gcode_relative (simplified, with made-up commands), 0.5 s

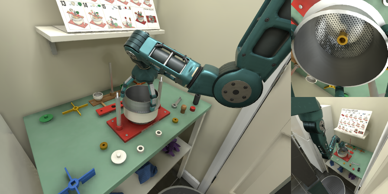R 410 83 929, 14 -2 -99, -48 87 -8, 142, tips 0 -79 153, 69 40 152, -69 40 152. Base. Camera 1 360 1237, 68 -50 -53, -55 -83 6

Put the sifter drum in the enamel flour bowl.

G91 G1 X-0.5 Y-0.1 Z18.6 A0.0 B0.0 C0.0 S147.8
M100 (thumb) 0.0 -8.3 -1.9
M100 (index) 6.6 4.5 -1.3
M100 (middle) -6.4 4.5 -1.4
